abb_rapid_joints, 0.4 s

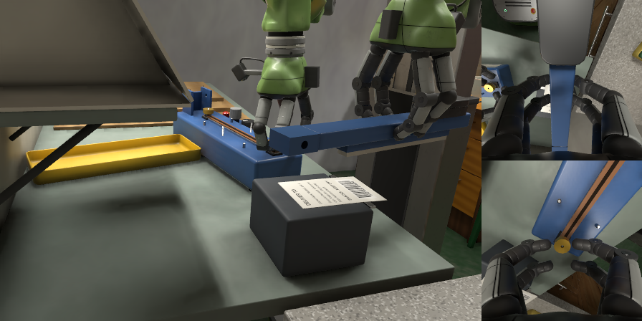R joints -42 48 11 38 145 117 -29, 517 219 73, -4 7 -100, -85 -53 0, 28, tips 18 -22 131, 18 22 131, -18 21 130, -18 -21 130. L joints 26 -7 82 39 117 151 1, 483 396 160, 0 0 -100, 1 100 0, 29, tips 18 22 146, 18 -22 146, -18 -23 146, -18 22 146. Torso joints 819. Base. Camera 926 731 292, -50 -79 -35, -85 52 5
T_ROB_R: MoveAbsJ [-41.8,48.2,10.6,37.7,145.2,117.3,-28.9], vmax, fine, tool0;
T_ROB_R: g_MoveTo 27.9;
T_ROB_R: Set_thumb [18.4,-21.7,131.0];
T_ROB_R: Set_index [18.4,22.2,131.0];
T_ROB_R: Set_middle [-18.4,21.2,130.2];
T_ROB_R: Set_ring [-18.4,-21.4,130.3];
T_ROB_L: MoveAbsJ [26.2,-6.9,82.4,38.7,117.3,151.1,0.7], vmax, fine, tool0;
T_ROB_L: g_MoveTo 28.8;
T_ROB_L: Set_thumb [18.0,22.4,145.8];
T_ROB_L: Set_index [18.4,-22.5,145.6];
T_ROB_L: Set_middle [-18.4,-22.6,145.6];
T_ROB_L: Set_ring [-18.4,22.2,145.9];
Set_torso [819.2];
Set_base [0.0,0.0,0.0];

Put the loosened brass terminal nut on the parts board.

T_ROB_R: MoveAbsJ [-41.9,49.4,6.2,42.0,144.3,114.3,27.2], vmax, fine, tool0;
T_ROB_R: g_MoveTo 28.1;
T_ROB_R: Set_thumb [18.4,-21.6,131.0];
T_ROB_R: Set_index [18.4,22.0,131.0];
T_ROB_R: Set_middle [-18.4,21.3,130.1];
T_ROB_R: Set_ring [-18.4,-21.1,130.4];
T_ROB_L: MoveAbsJ [26.2,-7.0,82.7,38.6,117.2,151.3,0.6], vmax, fine, tool0;
T_ROB_L: g_MoveTo 14.2;
T_ROB_L: Set_thumb [17.9,-10.7,128.8];
T_ROB_L: Set_index [19.4,22.4,119.5];
T_ROB_L: Set_middle [-17.4,23.5,117.6];
T_ROB_L: Set_ring [-17.4,-23.7,117.8];
Set_base [0.1,0.0,0.0];
